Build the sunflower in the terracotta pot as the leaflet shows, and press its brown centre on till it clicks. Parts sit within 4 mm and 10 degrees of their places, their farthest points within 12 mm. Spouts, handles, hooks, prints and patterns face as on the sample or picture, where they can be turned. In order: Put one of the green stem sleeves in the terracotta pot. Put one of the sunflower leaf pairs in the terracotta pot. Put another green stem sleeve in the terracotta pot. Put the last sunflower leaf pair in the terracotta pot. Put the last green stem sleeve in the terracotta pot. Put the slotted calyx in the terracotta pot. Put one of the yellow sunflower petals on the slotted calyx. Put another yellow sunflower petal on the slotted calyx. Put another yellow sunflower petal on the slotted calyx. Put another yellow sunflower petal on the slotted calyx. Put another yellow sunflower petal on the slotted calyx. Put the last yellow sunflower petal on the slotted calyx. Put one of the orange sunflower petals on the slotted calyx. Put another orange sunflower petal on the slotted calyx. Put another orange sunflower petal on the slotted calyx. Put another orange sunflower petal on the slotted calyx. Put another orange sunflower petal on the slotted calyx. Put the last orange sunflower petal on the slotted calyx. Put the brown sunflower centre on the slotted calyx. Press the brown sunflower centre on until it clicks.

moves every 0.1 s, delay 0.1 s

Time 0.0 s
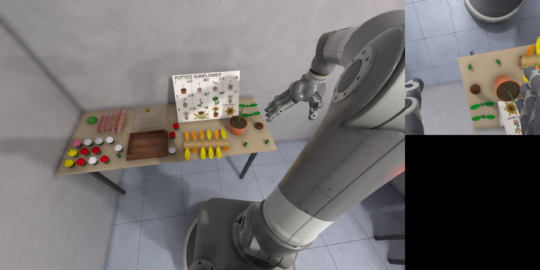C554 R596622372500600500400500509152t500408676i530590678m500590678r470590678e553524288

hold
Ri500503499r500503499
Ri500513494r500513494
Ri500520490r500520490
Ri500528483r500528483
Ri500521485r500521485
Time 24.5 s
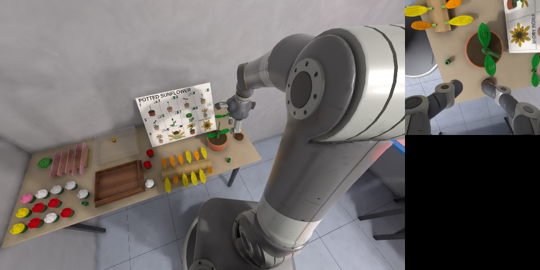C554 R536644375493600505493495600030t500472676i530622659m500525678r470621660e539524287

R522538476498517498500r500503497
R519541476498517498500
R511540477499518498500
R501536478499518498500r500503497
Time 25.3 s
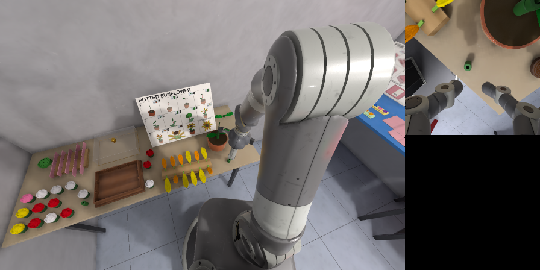C554 R541676356500600501547499588030t500472676i530622660m500525678r470619662e534527296

R495516498500504500500r500503497
R499507499r500507494
R500501500
R500500500500500500500r500508493
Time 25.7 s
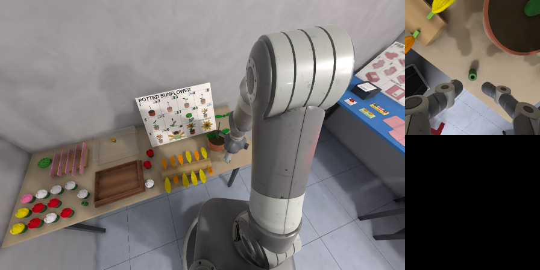C554 R538682355501600501552499585030t500472676i530622660m500525678r470620661e530530301

Rr500503497
hold
R501504501
R501512502
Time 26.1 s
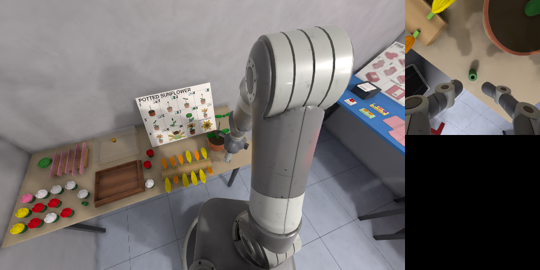C554 R538682355501600501552499585030t500472676i530622660m500525678r470624657e530530302

R501518501499500501500
R500520500
R500518500
R500515500501500500500
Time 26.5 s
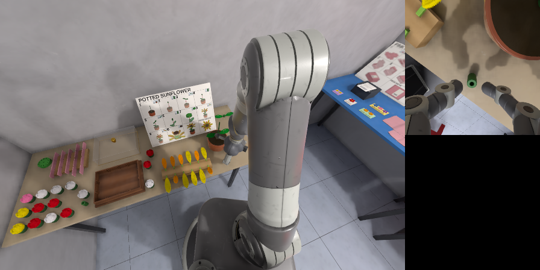C554 R538690355500600499552501585030t500472676i530622660m500525678r470625657e530533309

R500510500
hold
R500501500
hold
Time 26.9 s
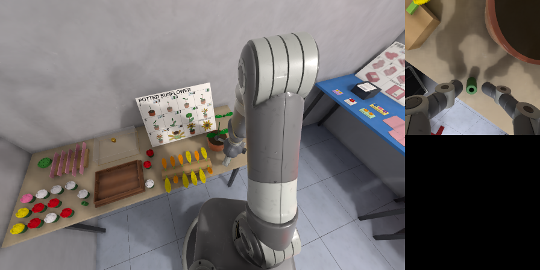C554 R538694355500600500552500585030t500472676i530622660m500525678r470625657e530536313

hold
Rt500505500i500503497m500494500
hold
Rt500505500
Rt500505500m500495500
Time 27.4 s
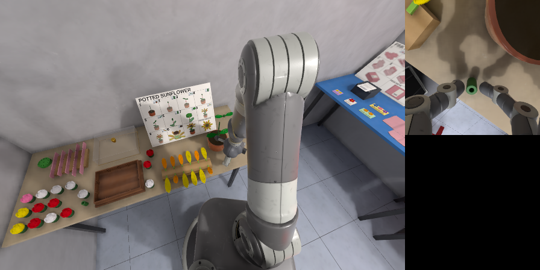C554 R538694355500600500552500585022t500476676i530621660m500521678r470625657e530536313

Rt500502499i500503497m500497499
Rt500505498i500502499m500493497r500497503
Rt500501499i500504497m500498499r500500501
Rt500504499i500502498m500495498r500498502
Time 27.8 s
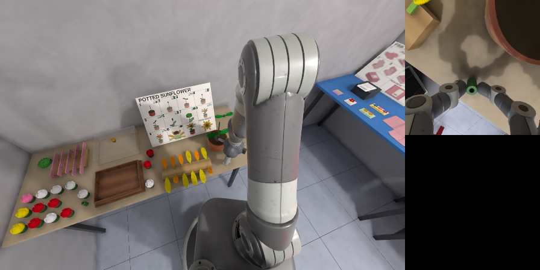C554 R538694355500600500552500585015t500479675i530621660m500517678r470624657e530536313

Rt500506498i500497503m500491497r500495504
Rt500507498i500491507m500489496r500491507
R500494500t500507498i500491507r500490508
R500484500i500492506r500494505
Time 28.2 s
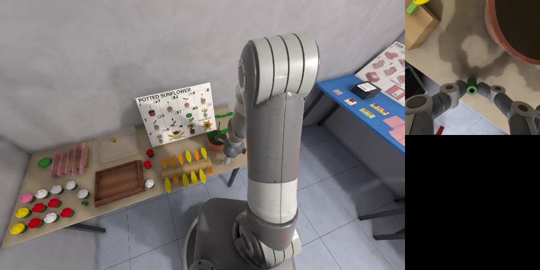C554 R538693355500600500552500585013t500480675i530617664m500516677r470614666e530536313

R500472498i500492505r500497502
R499460497i500492505
R497452499i500493504r500498501
R495448505i500492504r500497502
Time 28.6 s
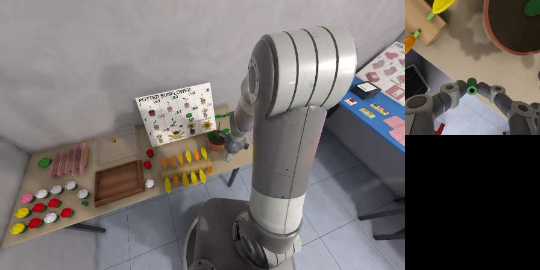C554 R538682355500600501552500585013t500480675i530608670m500516677r470609669e531529301

R492450515i500493504r500496502
R488455526i500494503r500496502
R485459534i500494503
R484461537i500496501r500496502
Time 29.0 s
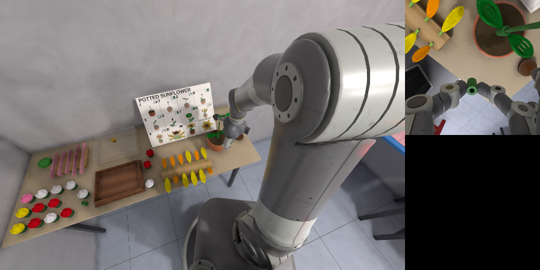C554 R534658363500600501552499585013t500480675i530599675m500516677r470604672e534524287

R484463537i500497501r500495502
R483464536
R484471531r500495502
R487481524r500495502
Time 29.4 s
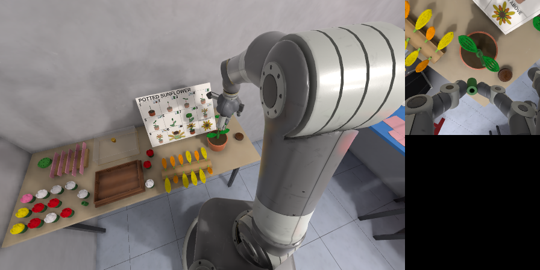C554 R527642378500600500553500585013t500480675i530595676m500516677r470599674e532525290

R492490516
hold
hold
R500500500
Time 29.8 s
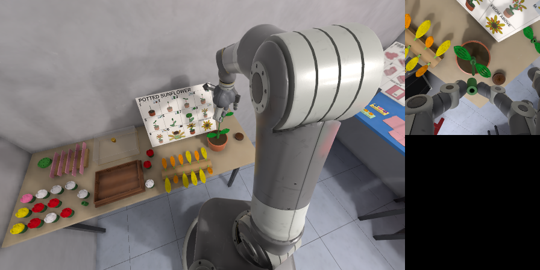C554 R524638383500600500552500585013t500480675i530595676m500516677r470595676e530527294

hold
R499503502
R497508504
R496511505
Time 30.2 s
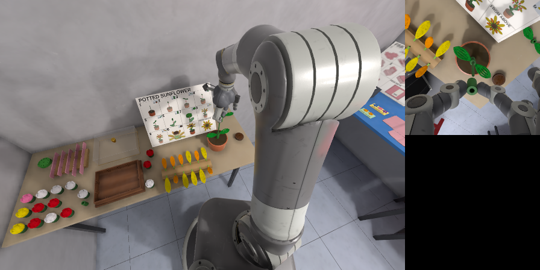C554 R523639384500600500552500585013t500480675i530595676m500516677r470595676e530527295

R498510503
R500513500
R500520499
R500527500
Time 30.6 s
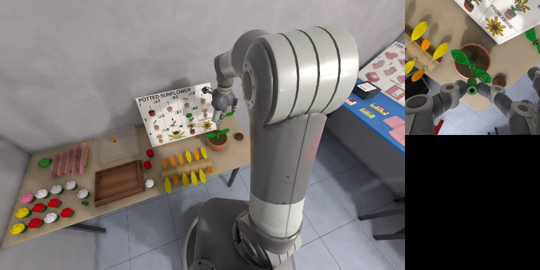C554 R522645385500600500552500585013t500480675i530595676m500516677r470595676e528528298

R500531500
R500532500
R500531500
R500526499
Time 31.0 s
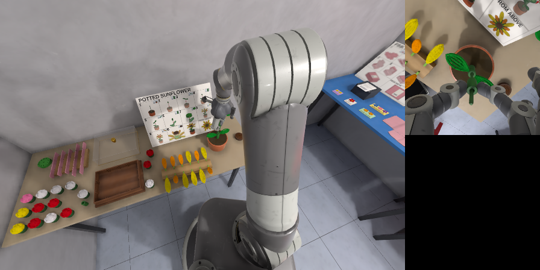C554 R522657385500600500552500585013t500480675i530595676m500516677r470595676e525531304

R500519500
R500511500
hold
hold
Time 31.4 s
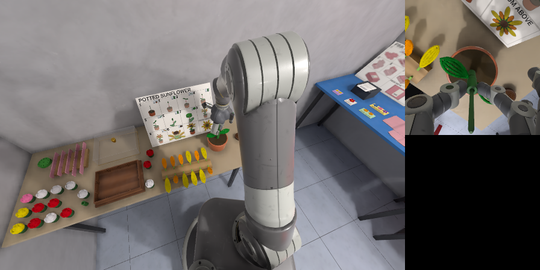C554 R522666385500600500552500585013t500480675i530595676m500516677r470595676e524534308

hold
hold
Rt500503499m500495499
Rt500499500m500499500
Rt500498500m500501500
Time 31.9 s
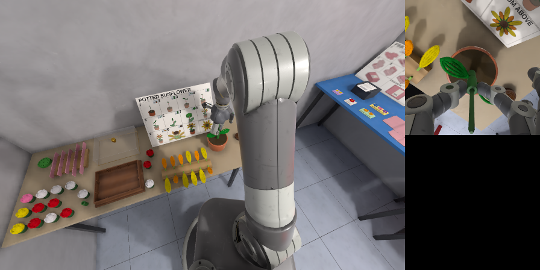C554 R522666385500600500552500585013t500480675i530595676m500516677r470595676e524534308

Rt500497500m500502499
Rt500496500m500504500
Rt500495500i500508496m500506500r500509496
Ri500517491r500519490
